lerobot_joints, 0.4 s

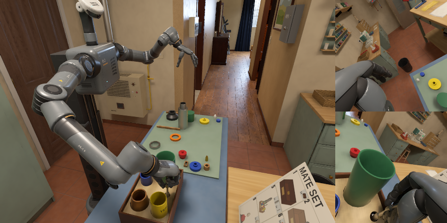R joints 17 86 -47 63 -34 49 100, 513 -545 123, -1 4 -100, 85 52 1, 8, tips 17 34 123, 24 58 124, 6 58 125, -13 40 64. L joints 42 60 -21 125 53 -96 51, 568 214 376, 0 0 -100, -100 0 0, 96, tips 17 13 122, 29 -106 123, 6 -107 125, -18 -107 121. Torso joints 802. Base. Camera 589 -1010 663, -12 88 -46, 99 11 -4
{"right_j1.pos": 16.9, "right_j2.pos": 86.0, "right_j3.pos": -46.7, "right_j4.pos": 62.6, "right_j5.pos": -33.9, "right_j6.pos": 48.8, "right_j7.pos": 99.7, "right_grip.pos": 8, "right_thumb_x.pos": 16.9, "right_thumb_y.pos": 33.6, "right_thumb_z.pos": 123.1, "right_index_x.pos": 24.5, "right_index_y.pos": 57.6, "right_index_z.pos": 124.5, "right_middle_x.pos": 5.6, "right_middle_y.pos": 58.5, "right_middle_z.pos": 124.9, "right_ring_x.pos": -13.2, "right_ring_y.pos": 40.1, "right_ring_z.pos": 63.7, "left_j1.pos": 41.7, "left_j2.pos": 59.8, "left_j3.pos": -21.3, "left_j4.pos": 124.5, "left_j5.pos": 53.2, "left_j6.pos": -96.4, "left_j7.pos": 51.3, "left_grip.pos": 100, "left_thumb_x.pos": 17.0, "left_thumb_y.pos": 12.7, "left_thumb_z.pos": 122.0, "left_index_x.pos": 29.1, "left_index_y.pos": -106.0, "left_index_z.pos": 123.5, "left_middle_x.pos": 5.6, "left_middle_y.pos": -106.9, "left_middle_z.pos": 124.6, "left_ring_x.pos": -18.0, "left_ring_y.pos": -107.0, "left_ring_z.pos": 121.0, "t1.pos": 801.9, "forward.pos": 0.0, "left.pos": 0.0, "turn_left.pos": 0.0}

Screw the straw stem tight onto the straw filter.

{"right_j1.pos": 18.0, "right_j2.pos": 97.4, "right_j3.pos": -56.3, "right_j4.pos": 80.0, "right_j5.pos": -43.0, "right_j6.pos": 20.8, "right_j7.pos": 142.6, "right_grip.pos": 0, "right_thumb_x.pos": 18.4, "right_thumb_y.pos": 49.3, "right_thumb_z.pos": 117.8, "right_index_x.pos": 23.4, "right_index_y.pos": 50.1, "right_index_z.pos": 121.6, "right_middle_x.pos": 5.6, "right_middle_y.pos": 49.9, "right_middle_z.pos": 120.7, "right_ring_x.pos": -13.2, "right_ring_y.pos": 40.1, "right_ring_z.pos": 58.9, "left_j1.pos": 41.8, "left_j2.pos": 59.8, "left_j3.pos": -21.3, "left_j4.pos": 124.4, "left_j5.pos": 53.2, "left_j6.pos": -96.3, "left_j7.pos": 51.2, "left_grip.pos": 100, "left_thumb_x.pos": 16.9, "left_thumb_y.pos": 12.7, "left_thumb_z.pos": 122.0, "left_index_x.pos": 29.1, "left_index_y.pos": -106.0, "left_index_z.pos": 123.5, "left_middle_x.pos": 5.6, "left_middle_y.pos": -106.9, "left_middle_z.pos": 124.6, "left_ring_x.pos": -18.0, "left_ring_y.pos": -107.0, "left_ring_z.pos": 121.0, "t1.pos": 801.8, "forward.pos": 0.0, "left.pos": 0.0, "turn_left.pos": 0.0}
